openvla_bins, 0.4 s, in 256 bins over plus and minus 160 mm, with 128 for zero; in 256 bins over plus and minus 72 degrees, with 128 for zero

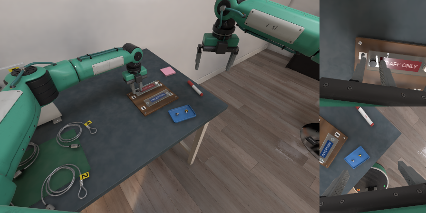R 209 -157 599, 0 68 73, 100 6 -5, 110. L -121 -88 806, 0 69 73, 83 -40 38, 30. Camera 1380, 0 -68 -73

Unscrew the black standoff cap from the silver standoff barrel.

128 128 128 128 128 128 255 129 128 128 128 186 190 71
